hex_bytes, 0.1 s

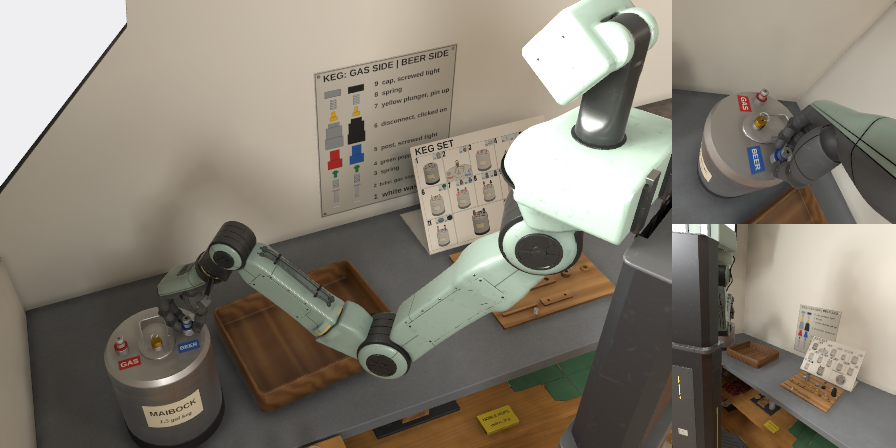R -331 1087 1004, 0 100 -1, -92 0 38, 18, tips 19 36 148, 31 73 149, 8 73 150, -14 50 68. Base. Camera 2115, -2 64 77, 100 3 0

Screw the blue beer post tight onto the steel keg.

7FC8018058058039FFF9B800800800800800800800800800800800800800800800
